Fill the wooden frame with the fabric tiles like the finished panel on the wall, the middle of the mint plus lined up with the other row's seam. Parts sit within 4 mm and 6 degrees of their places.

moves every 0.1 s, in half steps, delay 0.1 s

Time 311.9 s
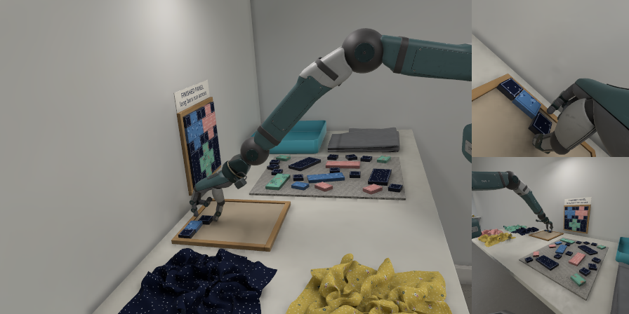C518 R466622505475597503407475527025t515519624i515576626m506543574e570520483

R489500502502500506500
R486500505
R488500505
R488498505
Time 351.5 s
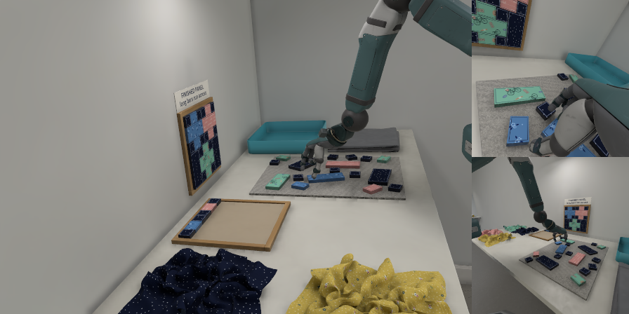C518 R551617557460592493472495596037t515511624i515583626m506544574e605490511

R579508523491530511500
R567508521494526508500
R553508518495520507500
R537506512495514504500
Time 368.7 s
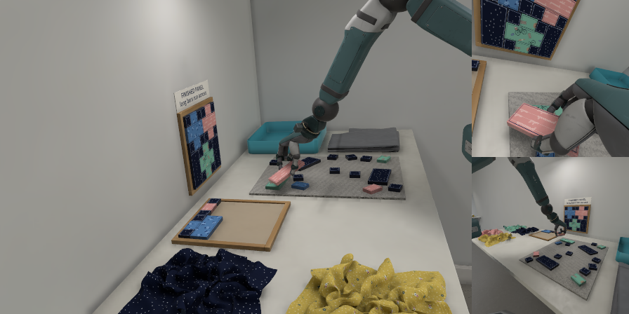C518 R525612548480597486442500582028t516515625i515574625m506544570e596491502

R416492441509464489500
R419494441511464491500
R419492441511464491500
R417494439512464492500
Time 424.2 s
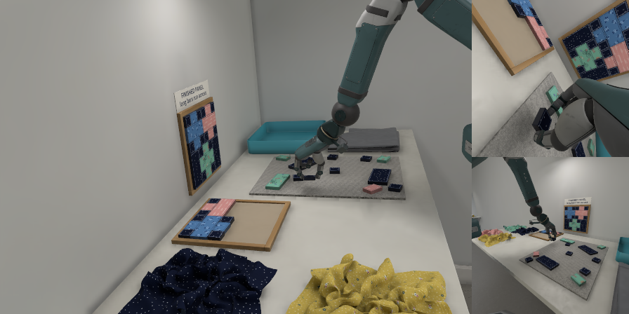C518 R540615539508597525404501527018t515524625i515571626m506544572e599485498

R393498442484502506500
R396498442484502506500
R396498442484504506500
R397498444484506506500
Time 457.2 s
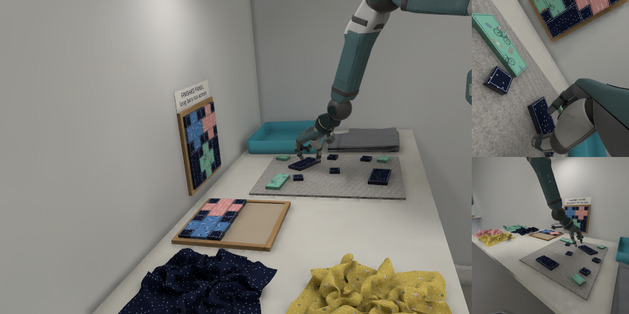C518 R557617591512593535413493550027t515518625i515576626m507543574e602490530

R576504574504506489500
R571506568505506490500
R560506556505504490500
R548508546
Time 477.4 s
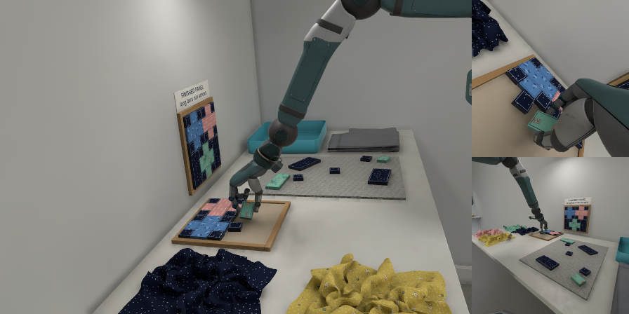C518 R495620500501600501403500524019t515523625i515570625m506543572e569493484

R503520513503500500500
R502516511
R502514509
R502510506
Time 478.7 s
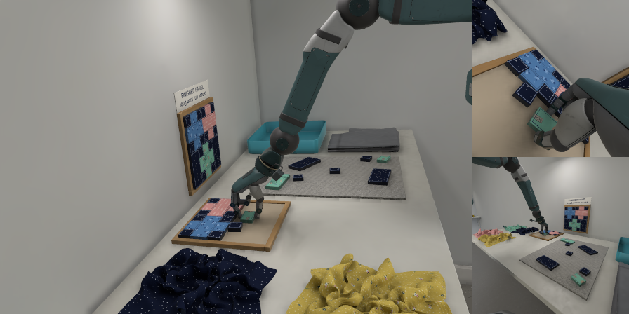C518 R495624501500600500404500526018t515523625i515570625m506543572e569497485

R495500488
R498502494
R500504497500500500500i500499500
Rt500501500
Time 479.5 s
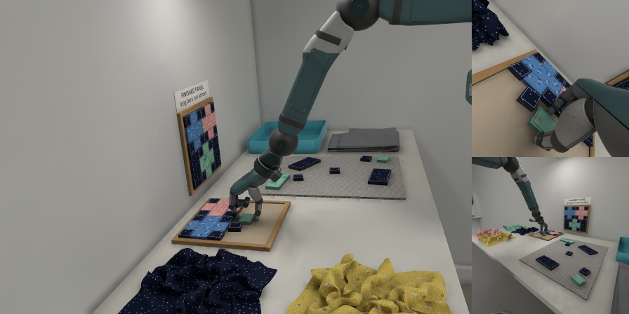C518 R494625500500600499404500526023t515520625i515573625m506543572e568497484

Ri500502500m500500501
Rm500500502
hold
Rm500500502
R500498500
R502496499501500507500
R503494497503500516500
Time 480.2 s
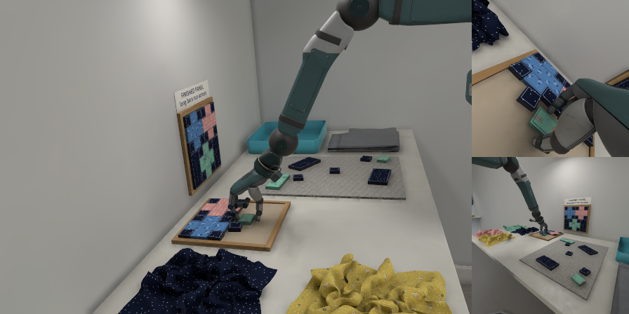C518 R494625500499600499404500526026t515518625i515575625m506543574e568497484

R504494499506500524500
R506492498507500529500
R506492498507500529500
R506492498507500526500
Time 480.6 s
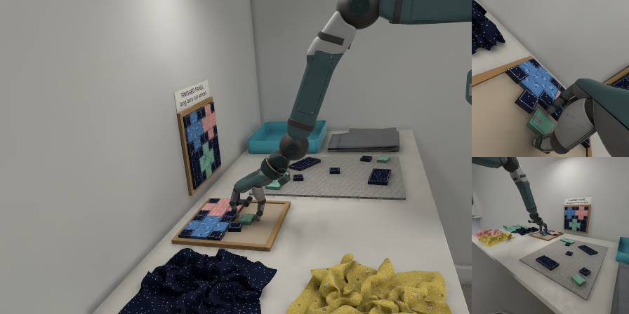C518 R495623499482598504405482526026t515518625i515575625m506543574e568497484

R498496501
R490500504502500506500
R483500505
R486500505500500500500
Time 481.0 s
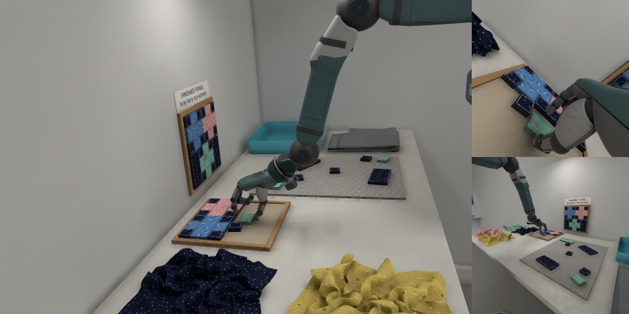C518 R493622500473596506407472525026t515518625i515575625m506543574e568499484

R487500503
R488500505
R488500505
R490500504
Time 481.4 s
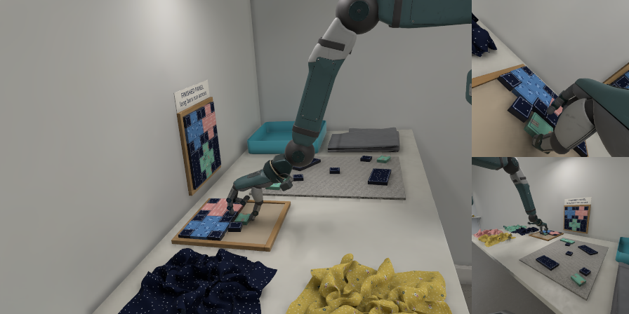C518 R491622501473596506407472526026t515518625i515575625m506543574e568500484

hold
hold
R500498500
hold
hold
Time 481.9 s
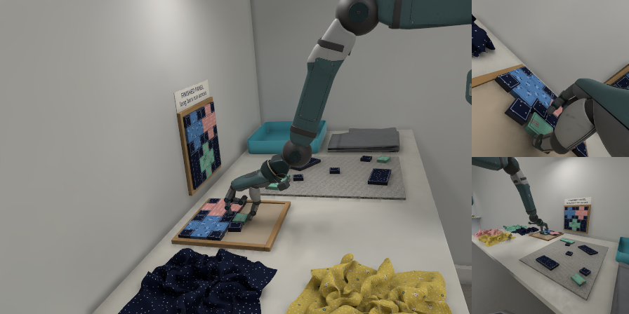C518 R490622501473596506407472526026t515518625i515575625m506543574e568500484

hold
R503492500
R507482499
R517476507502500499500
R526476520505500496500i500501500
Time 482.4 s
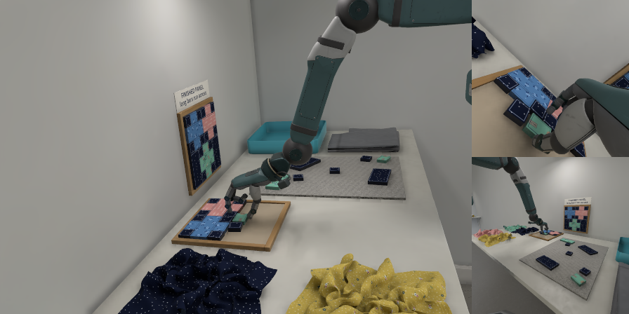C518 R491620501473596506407472525026t515518625i515575625m506543574e569496485

R543482540508502493500
R560490556511502491500t500499500
R571496565512502489500
R576498571514502488500
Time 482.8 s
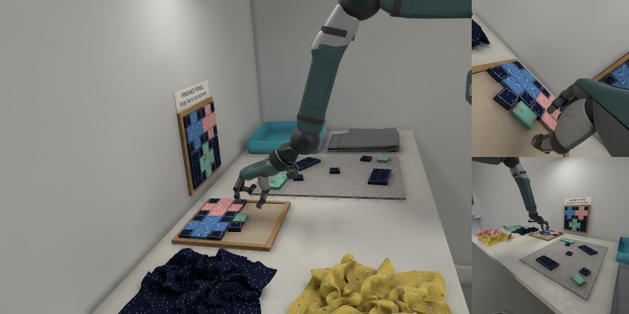C518 R501617510478597512406475525027t515518625i515576625m506543574e572490490

R579500574515502487500
R580500576515502487500
R580500576514504488500
R580500576514504488500
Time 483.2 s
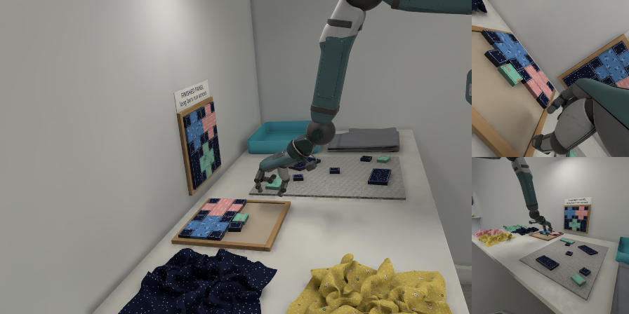C518 R517617525486596523405481524027t515517625i515576625m506543574e577486499

R580500576515504487500
R580500576515502487500
R580502576515502487500
R580502576515504487500
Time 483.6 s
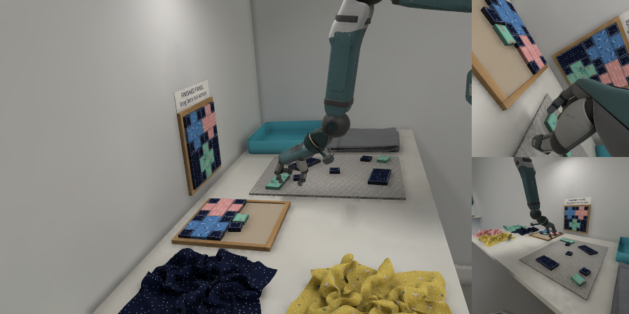C518 R534616540495594533404487525027t515517625i515576625m506543574e583484509

R580500576514504488500
R582500575515504487500
R582502575515504487500
R580504576515504487500
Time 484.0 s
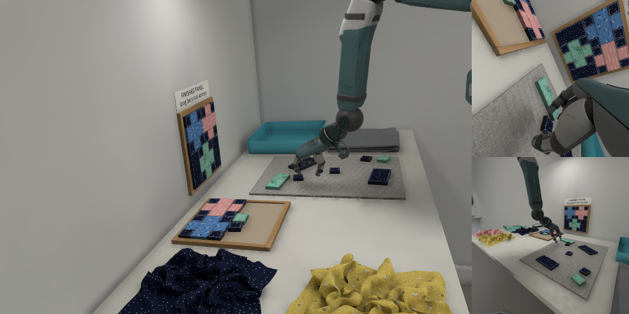C518 R550617555505591542404493526027t515517625i515576625m506543574e591483518

R576506571514504488500
R571508565512504489500
R562508555511504491500
R551508546510504494500
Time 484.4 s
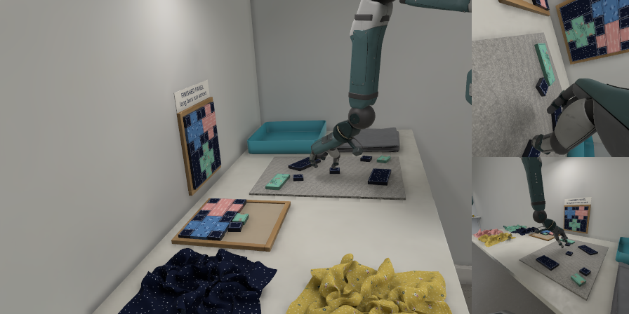C518 R565618570513586550404498528027t515517625i515576625m506543574e599485526

R535506533507502496500
R524504521505502496500
R512502511
hold
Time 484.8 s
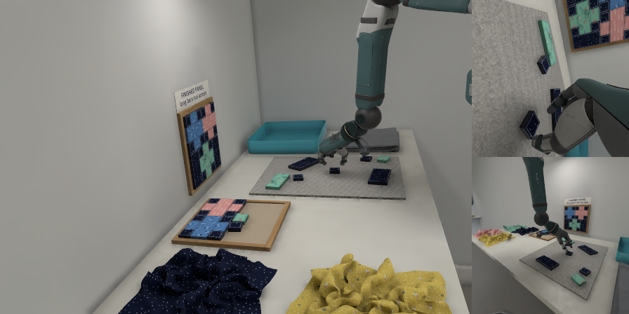C518 R572619576516583553405500530027t515517625i515576625m506543574e602487529

hold
hold
R502506499
R500514497
R499522498
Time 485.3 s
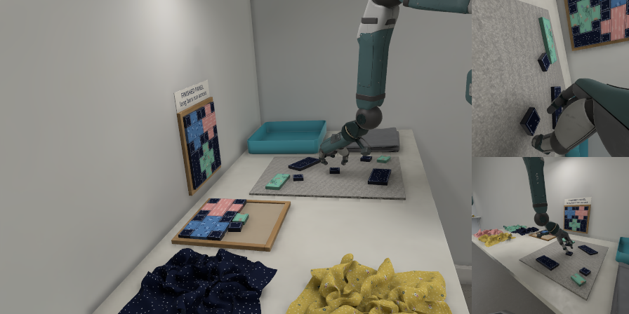C518 R572620576517583553405500530027t515517625i515576625m506543574e602488529

R499526498
R500522500
R500514500
R500506500
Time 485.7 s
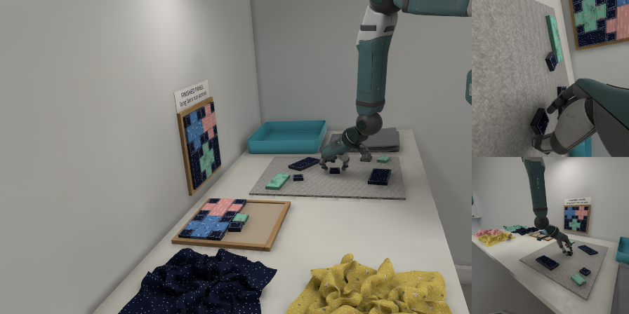C518 R572625576517583553405500530027t515517625i515576625m506543574e601492530

R500502500
hold
Rt501506500i500495500
hold
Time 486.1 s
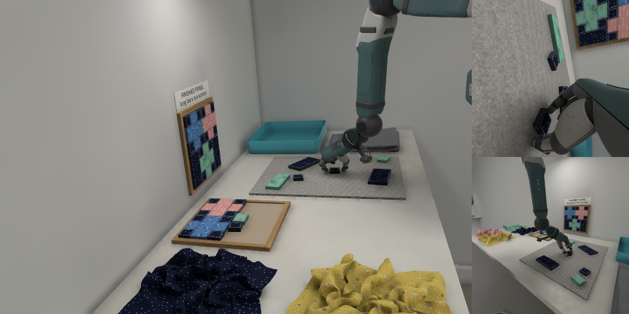C518 R572625576517583553405500530026t515518625i515575625m506543574e601492530

Rt500506500i499495500
Rt500505500i500495500
Rt500505500i500495500
Rt500501500i500498500
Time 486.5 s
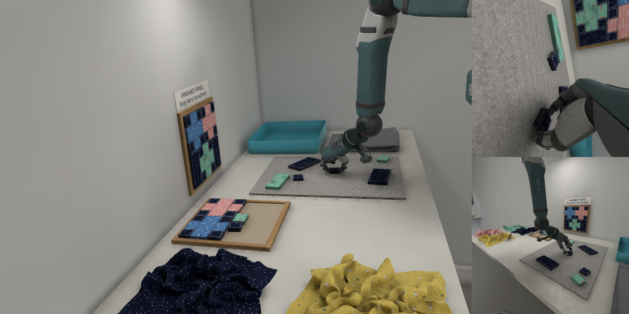C518 R572625576517583553405500530018t515524625i515571626m506543574e601492530

R500498500t500501499i500498499m500500499
R500490500m500500498
R497478497500498500500t500502499
R488462489497498500500
R473456478493498501500
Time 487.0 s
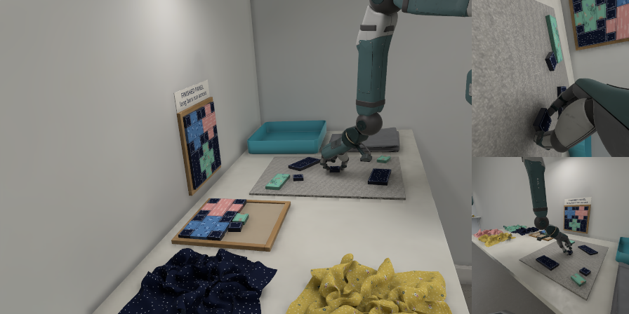C518 R572622575516583554404500529018t515523624i515570625m506543573e601488529

R452464460490496504500
R431478443486494505500
R419490433481494506500
R412494428478496506500
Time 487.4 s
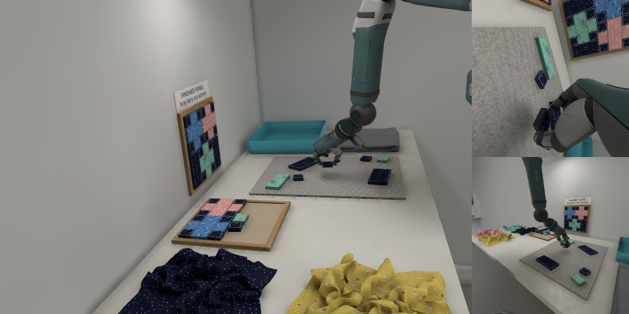C518 R561616566513587547404500526018t515523624i515570625m506543572e595482521

R411496426478498506500
R408496426478498506500
R408498426478500506500
R410498425480500504500
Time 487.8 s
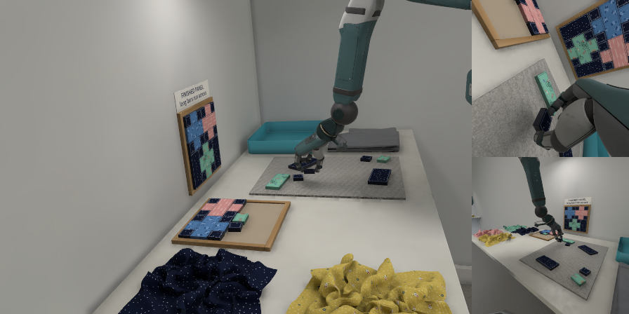C518 R543615551509594533403500525018t515523624i515570625m506543572e587481512

R410498425480502504500
R410496425480504507500
R410496425480506507500
R411498426480506507500
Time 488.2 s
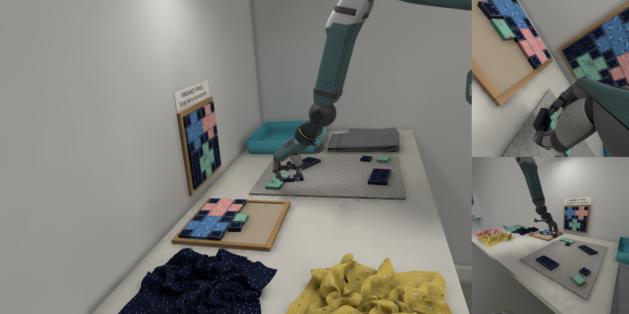C518 R524615536506598519404500527018t515524624i515570625m506543572e580482502

R413500425480508507500
R414502427480510507500
R423510434483508507500
R437522446486508505500
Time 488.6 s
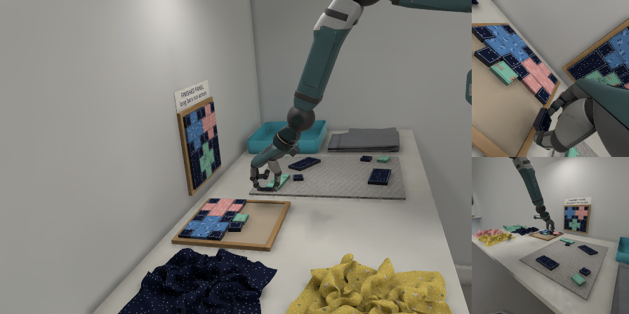C518 R506615521502600505406500533018t515524624i515570625m506543572e574487494

R462532466
R483538483497502503500
R494534490
R495526486498500501500
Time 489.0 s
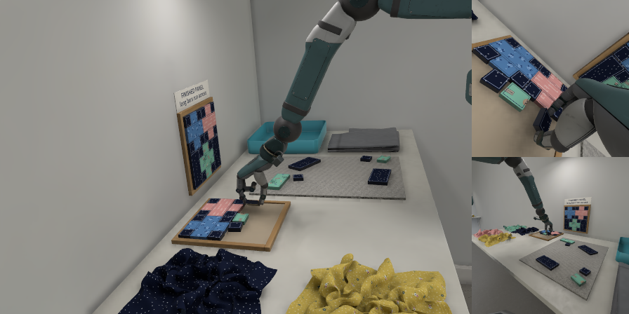C518 R500622514500600499406500535018t515524624i515571625m506543572e571495492

R495516488
R498510491
hold
hold
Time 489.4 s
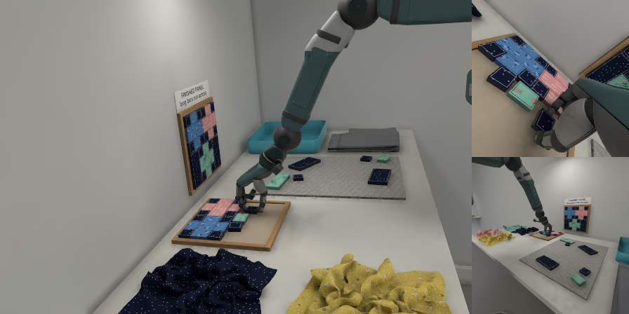C518 R499625512500600499406500535018t515524624i515570625m506543572e570497491

hold
R499498496
R496494490500498500500
R494496487
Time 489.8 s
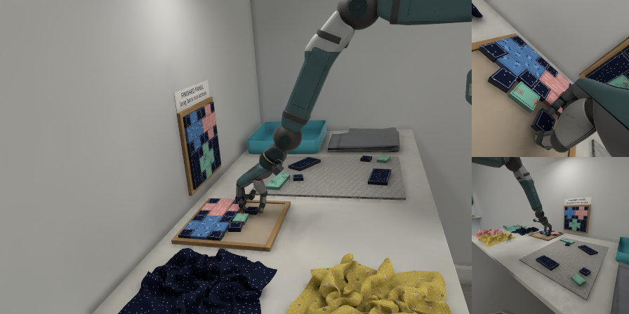C518 R498625511500600499406500535018t515524624i515570625m506543572e570497491

R495498488
R498502491
R499502496500500500500t500501500i500499500m500500499
Rm500500499
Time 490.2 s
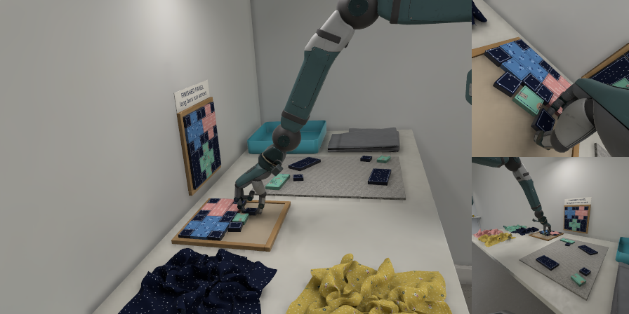C518 R498625510500600498406500534018t515524624i515571625m506543572e570497490

Rt500499500i500501500m500500501
Rt500497500i500503500m500500501
Rt500496500i500504500
hold
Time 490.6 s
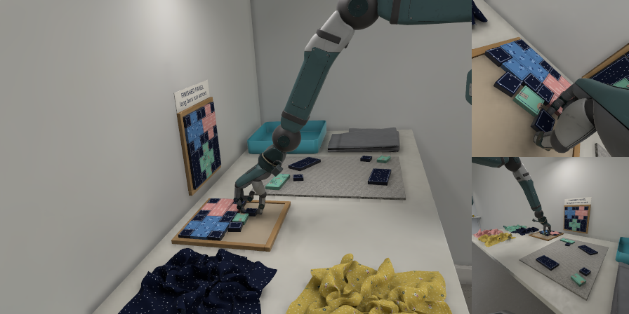C518 R498625510500600498406500534022t515521624i515573625m506543573e570497490

Rm500500501
Rt500498500
hold
Rm500500501
hold
R503498500502500506500
R503496500505500514500
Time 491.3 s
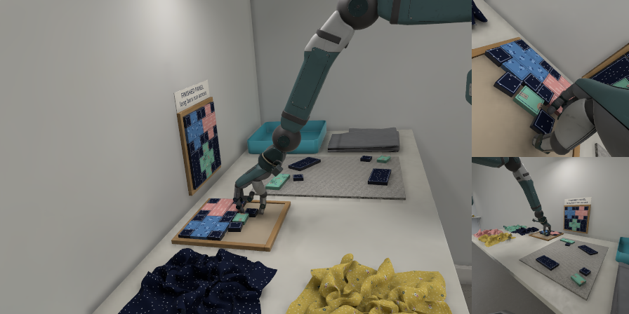C518 R498625510499600498406500534025t515518624i515575625m506543574e570497490

R504492499507500523500
R506490498509500529500
R507492496509500529500
R506494498508500525500
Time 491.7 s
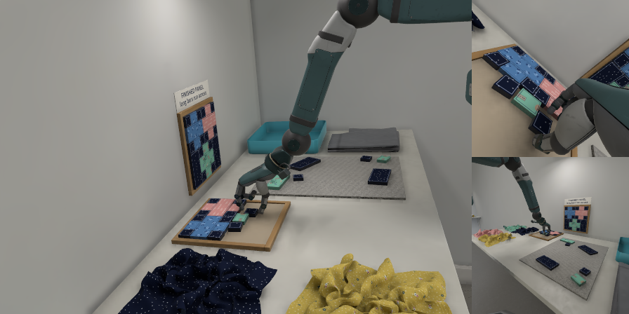C518 R498623510482598504407482534026t515518624i515575625m506543574e570497490

R497496503505500514500
R488498505502500506500
R486500505
R487502503
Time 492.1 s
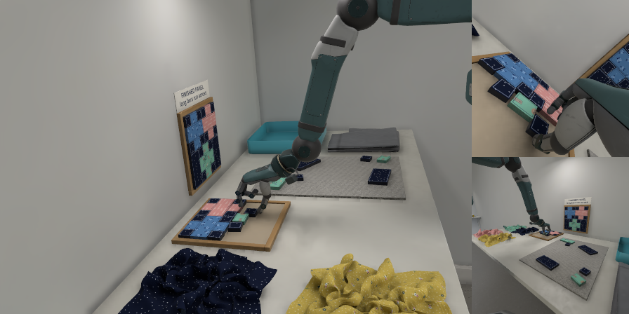C518 R497622510474596507410473533026t515518624i515575625m506543574e570498490

R487502503
R486500505
R487498503
R490498504
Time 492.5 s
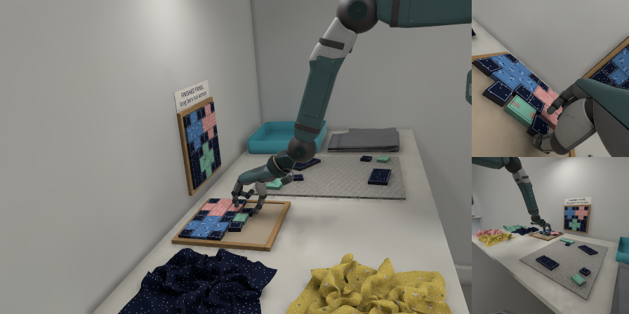C518 R494622511474596507409473533026t515518624i515575625m506543574e570499490

R494500502
hold
hold
hold
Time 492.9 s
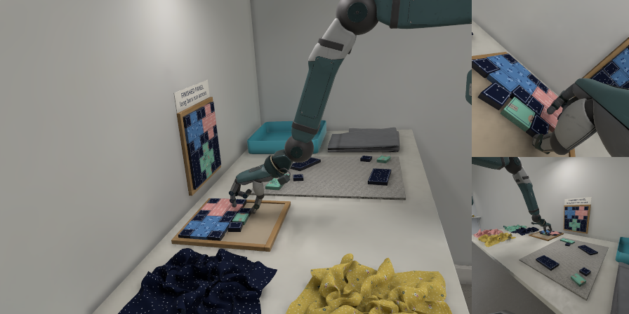C518 R493622511474596507409473533026t515518624i515575625m506543574e570500490

R504490499
R507482499
R511476509500502497500
R517476525502504496500t500494500i500506500
R525482547502506493500t500493500i500508500
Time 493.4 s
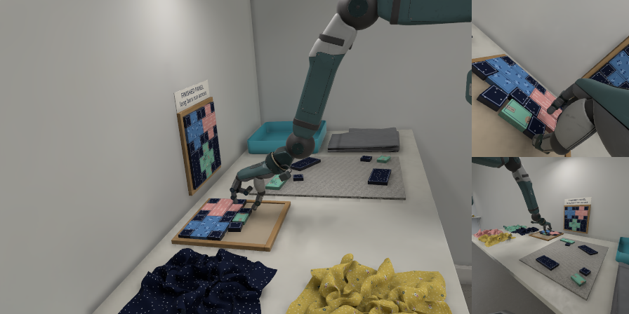C518 R495619512475596507409474533026t515518624i515575625m506543574e571495491

R534488566502508487500
R540494582504508483500i500503500
R544498589504508483500
R548500594505508485500
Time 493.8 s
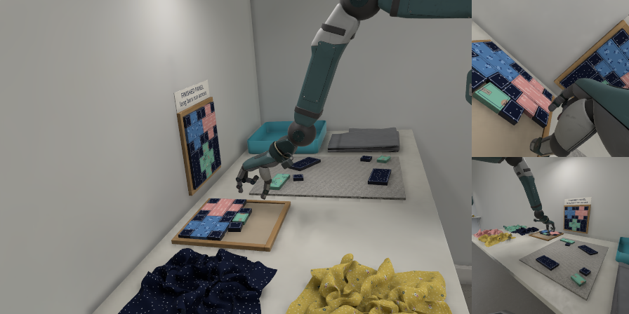C518 R502617527484598510409481537036t515512624i515583625m506543574e575491499

R548498594505508485500
R548500594504506483500
R548504594504506483500
R545506588504504483500
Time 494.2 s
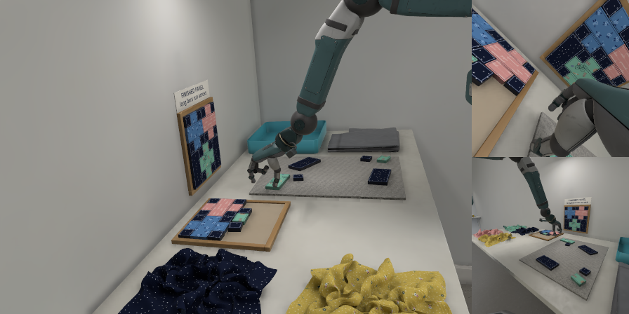C518 R512617545495599514410490542036t515511624i515583625m506543574e580491508

R542506581504504486500
R534506566502502487500
R528506553502502490500
R520506538502500493500
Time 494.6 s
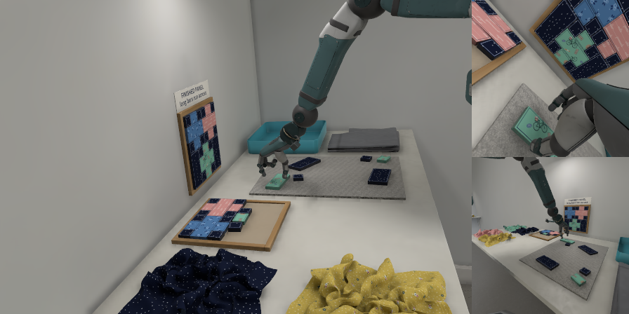C518 R520618561505599515410498543036t515511624i515583625m506543574e584493514

R513504523
R506500513502500499500
R504500505
hold
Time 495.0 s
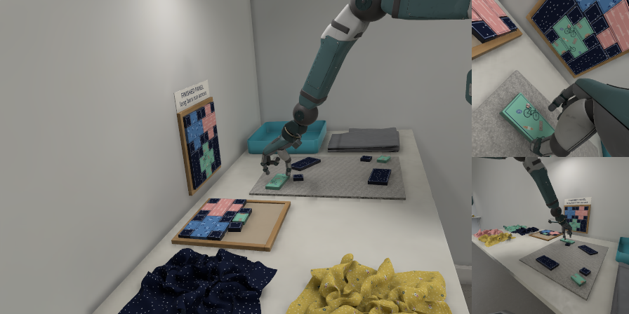C518 R522619565508598516410500543036t515511624i515583625m506543574e585494516

hold
R499506496
R496512493
R496522493
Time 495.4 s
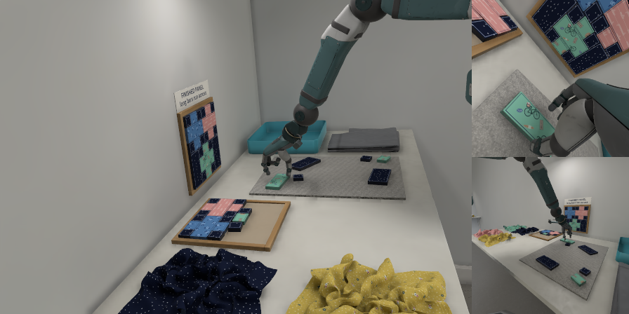C518 R522620564508598516410500543036t515511624i515583625m506543574e585495516

R499526496
R499524498500500500500
R500514500
R500508500
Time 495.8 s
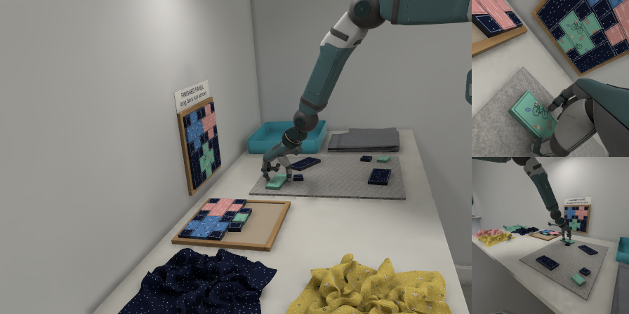C518 R522625564508598516410500543036t515511624i515583625m506543574e584499516

hold
R500500500
Rt500506500i500495500
hold
Ri500495500
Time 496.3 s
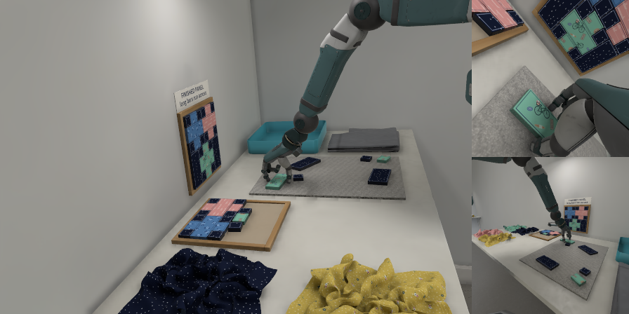C518 R522625564507598516410500543032t515514624i515580625m506543574e584499516

Rt500504500i500495500
Ri500495500
Rt501500500i500499500
R500498500t501502500i501498500m500500498
R500490500t500504500i500496500m500500497
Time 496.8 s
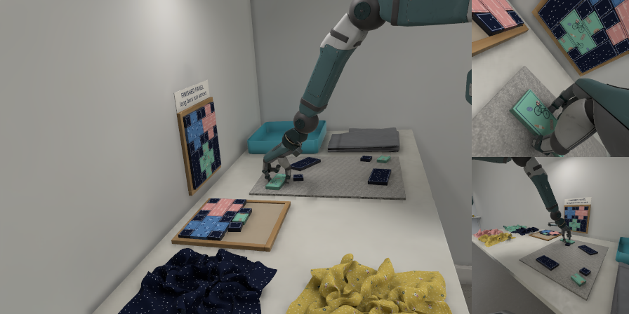C518 R522625564507598516410500543028t515516624i515577626m506543574e584499516

R500478497
R497466487m500500497
R492458470497498500500
R484464442496496501500
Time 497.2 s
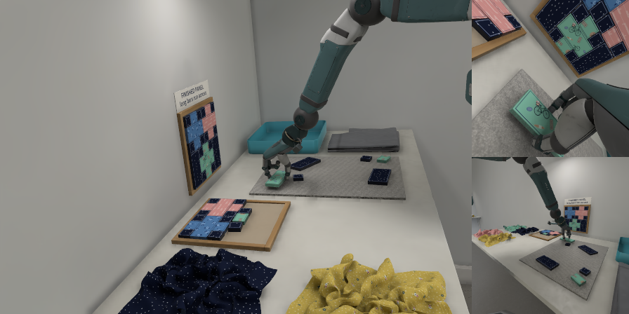C518 R522620562507599516410500543027t515517625i515576626m506543570e584493514

R477476416493496504500
R474488401490496504500
R473494393490496504500
R471496392490494504500
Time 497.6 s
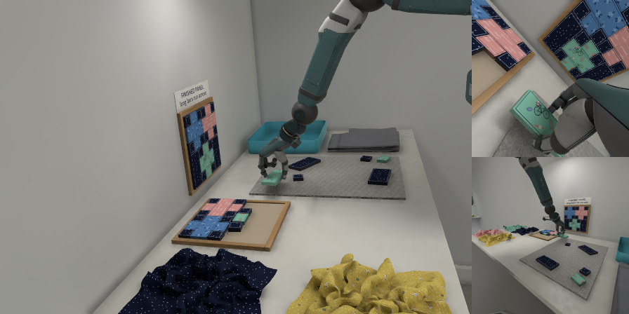C518 R517615545505599511408500540027t515517625i515576626m506543570e580486506

R470496390490494504500
R470496390490494504500
R471498392490494504500
R471498392490494504500
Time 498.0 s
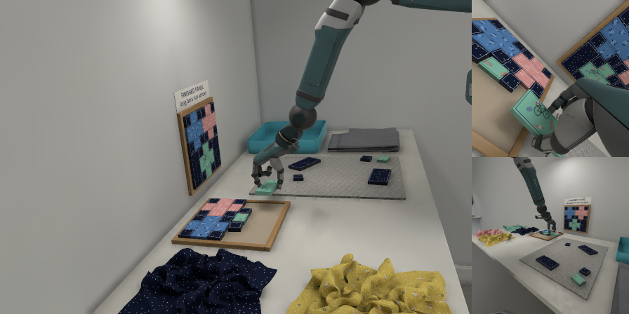C518 R511615523502600504407500536027t515517625i515576626m506543570e576484495

R470498393490494504500
R474508403491494502500
R478520421491496502500
R488532450
